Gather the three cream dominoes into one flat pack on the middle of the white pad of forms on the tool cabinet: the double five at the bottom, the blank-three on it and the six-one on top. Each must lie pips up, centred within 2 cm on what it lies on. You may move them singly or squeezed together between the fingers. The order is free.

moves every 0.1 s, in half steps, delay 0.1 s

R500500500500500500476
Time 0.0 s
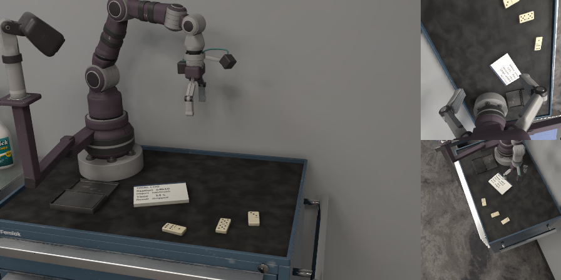C522 R492593521500600500474500403092e451539545

R503506490499500497500
R508518477498500495500
R514534455497500489500
R520550436496500486500
R525564418495500484500
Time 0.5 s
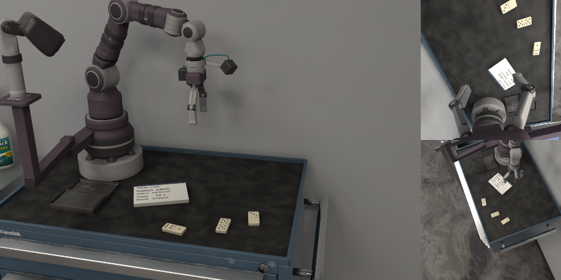C522 R494597516504600499474500403071e452540543

R529574406495500481500
R533580399495500481500
R534586398493500480500
R533590399493500480500
R531592403493500480500
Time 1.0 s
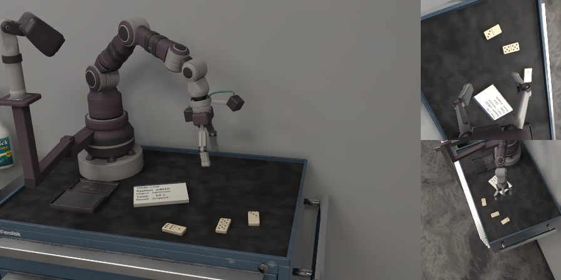C522 R500614495517598496474500403068e459551530

R527590414495500481500
R522586428493502480500
R515574449494502483500
R509560468494500485500
R506540485496500491500
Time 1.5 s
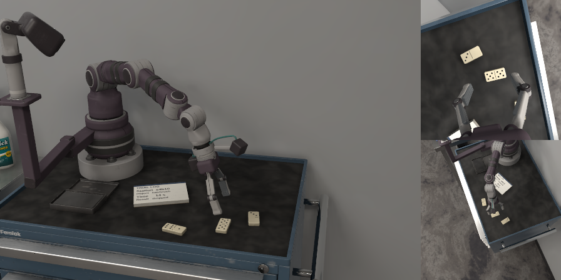C522 R505633479531595492474500403068e461574517

hold
R501506498499500497500
hold
R500500500
hold
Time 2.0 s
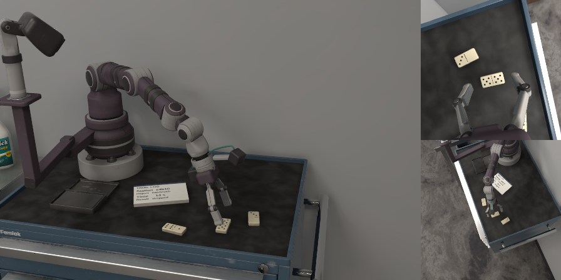C522 R505635478533594491474500403068e461575517

R500510500
R500522500
R500530500
R500528500500500500460
R500522500500500500460
R500514500500500500460
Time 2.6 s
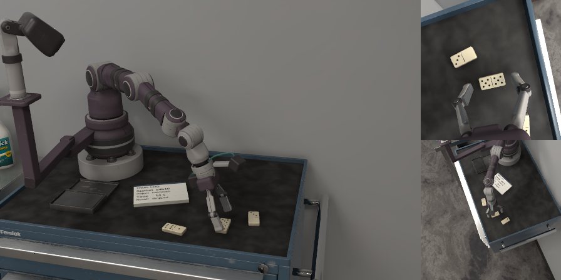C522 R505640478533594491474500403066e461579516

R501508498500500500460
R500504500500500500460
R500500500500500500460
R500500500499500502490
R500500500499500502490
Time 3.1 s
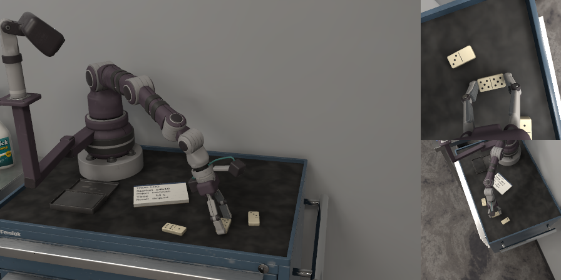C522 R505641478533594491474500403047e461580516

R500500500500500500490
hold
hold
hold
R500486500
R498472503
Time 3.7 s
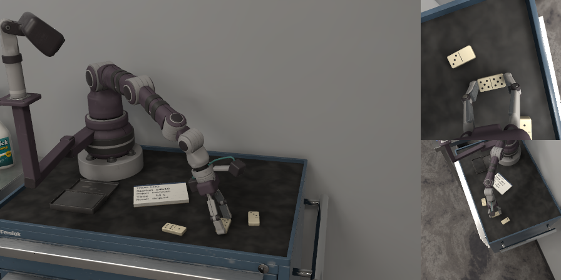C522 R505641478533594491474500403047e461580516

R484456516500492500500
R465452533500486500500
R444460556500480500500
R428472572500480500500
R416484586500480500500
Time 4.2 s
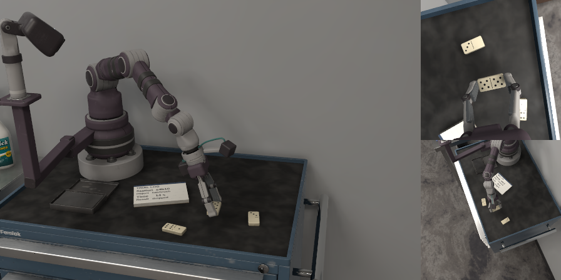C522 R499633485534594493482499402047e459566518

R407492593502478501500
R403498597502478501500
R402504599502476501500
R411510590502476501500
R422516578502476501500
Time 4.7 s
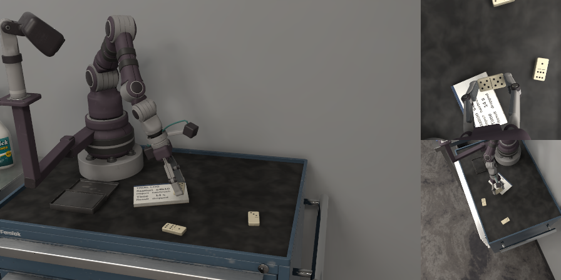C522 R479632505535594498498499400047e452549527

R444522556502480501500
R464526535501484503500
R483522518501488503500
hold
R496504503500498500500
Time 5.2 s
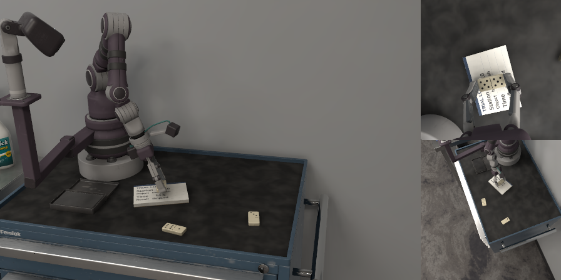C522 R470636514534594503511500401047e450547527

hold
hold
R500508500
R501516498
R501518498
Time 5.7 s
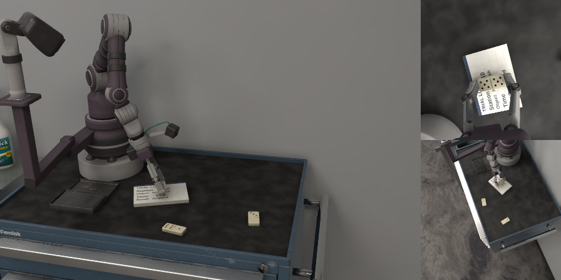C522 R470637514534594503511500401047e450548527

R501512498500498500515
R500506500500498500513
hold
hold
hold
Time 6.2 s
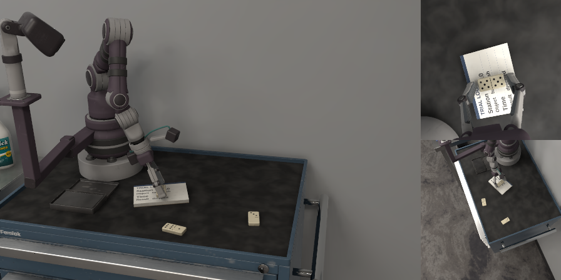C522 R470639514534594504512500401060e451550525

hold
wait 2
R500486500500500500508
R503470499501502498500
R519458490501504494500
R540454477501506489500
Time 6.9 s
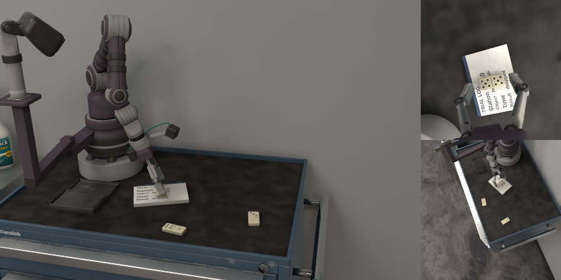C522 R470636514535594504511500401067e450548526

R570462461502508488500
R593472449502510485500
R606484440503510483500
R613492437501510482500
R616496436501510482500
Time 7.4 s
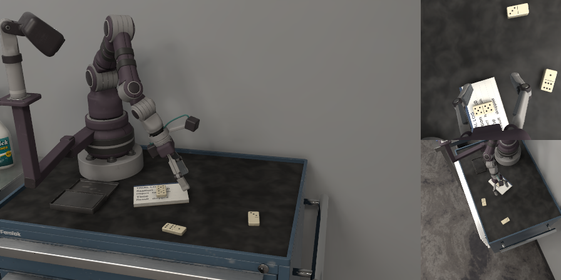C522 R487630504544590503505501400068e451548527

R616500436501510482500
R616502436498510483500
R613506437498510483500
R600514444498510483500
R585522451499510481500
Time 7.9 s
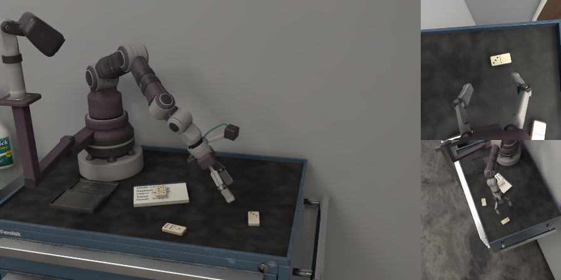C522 R512630490554584500499500400068e458563520

R558530466500510484500
R534532480500508488500
R515524490499506493500
hold
hold
